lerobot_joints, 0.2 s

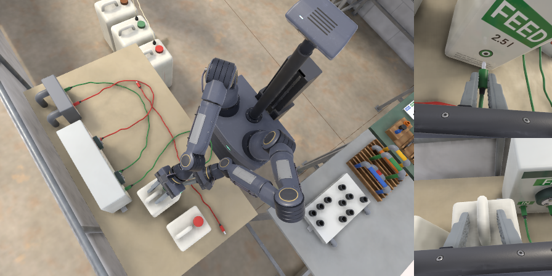R joints -48 48 -16 80 126 -35 70, 613 79 217, 73 2 -68, 4 -100 0, 40. L joints 24 45 38 136 20 -46 157, 468 82 68, 74 -32 -59, 2 -87 50, 13. Torso joints 523. Base. Camera 650 204 1238, -31 -19 -93, -80 58 15
{"right_j1.pos": -48.5, "right_j2.pos": 47.8, "right_j3.pos": -16.4, "right_j4.pos": 80.3, "right_j5.pos": 126.4, "right_j6.pos": -34.9, "right_j7.pos": 70.1, "right_grip.pos": 36, "left_j1.pos": 24.2, "left_j2.pos": 44.5, "left_j3.pos": 37.6, "left_j4.pos": 135.7, "left_j5.pos": 20.2, "left_j6.pos": -46.0, "left_j7.pos": 157.4, "left_grip.pos": 12, "t1.pos": 523.2, "forward.pos": 0.0, "left.pos": 0.0, "turn_left.pos": 0.0}

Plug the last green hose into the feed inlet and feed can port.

{"right_j1.pos": -48.5, "right_j2.pos": 47.7, "right_j3.pos": -16.4, "right_j4.pos": 80.3, "right_j5.pos": 126.4, "right_j6.pos": -34.9, "right_j7.pos": 70.1, "right_grip.pos": 2, "left_j1.pos": 24.2, "left_j2.pos": 44.5, "left_j3.pos": 37.6, "left_j4.pos": 135.7, "left_j5.pos": 20.2, "left_j6.pos": -46.0, "left_j7.pos": 157.4, "left_grip.pos": 0, "t1.pos": 523.2, "forward.pos": -0.1, "left.pos": 0.0, "turn_left.pos": 0.0}
